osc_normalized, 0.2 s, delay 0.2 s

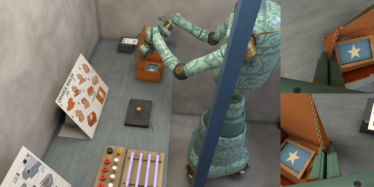R 594 -211 964, 61 49 -63, 62 -78 0, 3. L 582 64 993, 32 -13 -94, -38 -93 0, 2. Base. Camera 162 1422 1968, 23 -71 -67, -95 -31 1

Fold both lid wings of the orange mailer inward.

[-0.029, 0.118, -0.011, 0.004, -0.013, -0.441, 1.00, -0.002, -0.079, 0.000, 0.003, -0.016, 0.427, 0.99, 0.000, 0.000, 0.000]
